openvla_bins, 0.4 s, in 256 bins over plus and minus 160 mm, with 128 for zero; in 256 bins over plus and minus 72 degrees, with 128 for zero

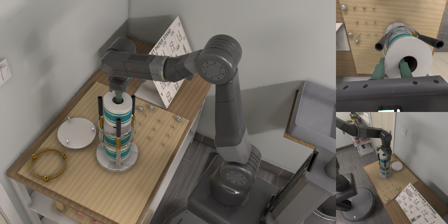R -177 -57 1283, -11 63 77, -31 71 -63, 31. Base. Camera 2066, 11 -63 -76

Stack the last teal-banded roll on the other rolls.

125 145 149 128 128 128 61 128 128 128
